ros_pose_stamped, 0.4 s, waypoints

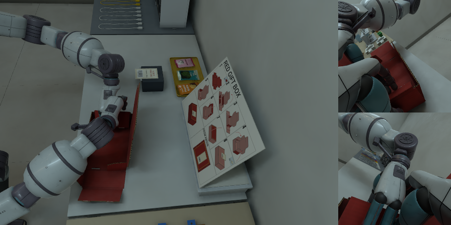R 735 61 107, 16 44 -88, 34 82 47, 33, tips 19 31 153, 30 84 155, 6 84 155. L 688 73 47, 1 -2 -100, 11 99 -2, 44, tips 21 -25 153, 30 -90 154, 6 -90 154. Base. Camera 799 -627 953, 14 62 -77, 99 -13 8
right_pose: {position: {x: 0.7348, y: 0.0615, z: 0.1074}, orientation: {x: 0.187, y: 0.952, z: 0.238, w: 0.038}}
right_gripper: {position: 0.0329}
right_thumb: {thumb_x: 0.0191, thumb_y: 0.0306, thumb_z: 0.1532}
right_index: {index_x: 0.0298, index_y: 0.0838, index_z: 0.1549}
right_middle: {middle_x: 0.0060, middle_y: 0.0839, middle_z: 0.1546}
left_pose: {position: {x: 0.6880, y: 0.0733, z: 0.0475}, orientation: {x: 0.054, y: 0.998, z: -0.008, w: 0.004}}
left_gripper: {position: 0.0445}
left_thumb: {thumb_x: 0.0213, thumb_y: -0.0251, thumb_z: 0.1529}
left_index: {index_x: 0.0296, index_y: -0.0902, index_z: 0.1540}
left_middle: {middle_x: 0.0063, middle_y: -0.0898, middle_z: 0.1541}
base: {forward: 0.0000, left: 0.0000, turn_left: 0.000}

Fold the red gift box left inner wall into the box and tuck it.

right_pose: {position: {x: 0.7382, y: 0.0654, z: 0.0923}, orientation: {x: 0.195, y: 0.951, z: 0.235, w: 0.043}}
right_gripper: {position: 0.0292}
right_thumb: {thumb_x: 0.0243, thumb_y: 0.0341, thumb_z: 0.1532}
right_index: {index_x: 0.0304, index_y: 0.0841, index_z: 0.1553}
right_middle: {middle_x: 0.0060, middle_y: 0.0839, middle_z: 0.1543}
left_pose: {position: {x: 0.6798, y: 0.0747, z: 0.0472}, orientation: {x: 0.057, y: 0.998, z: 0.000, w: -0.003}}
left_gripper: {position: 0.0427}
left_thumb: {thumb_x: 0.0213, thumb_y: -0.0270, thumb_z: 0.1529}
left_index: {index_x: 0.0298, index_y: -0.0902, index_z: 0.1549}
left_middle: {middle_x: 0.0061, middle_y: -0.0899, middle_z: 0.1538}
base: {forward: 0.0001, left: 0.0001, turn_left: 0.000}
